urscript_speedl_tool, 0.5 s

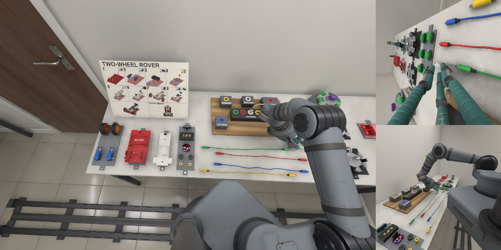R 560 751 275, 74 64 -23, -55 38 -74, 20. Base. Camera 781, 0 89 46, 100 0 0

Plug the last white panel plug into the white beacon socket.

speedl(in_tool([-0.013, 0.008, 0.013, 0.00, 0.00, 0.00]), a=5)
rq_move(215)
set_base([0.000, 0.000, 0.000])
